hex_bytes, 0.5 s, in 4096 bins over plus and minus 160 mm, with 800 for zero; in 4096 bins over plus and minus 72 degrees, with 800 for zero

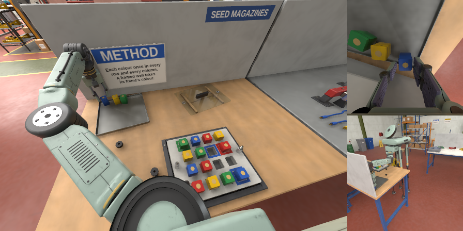R -424 427 552, -5 100 7, -81 0 -59, 41. Base. Camera 497, 0 74 68, 100 0 0

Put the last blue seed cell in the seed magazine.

80F7FF8AD800800800A7C800800800
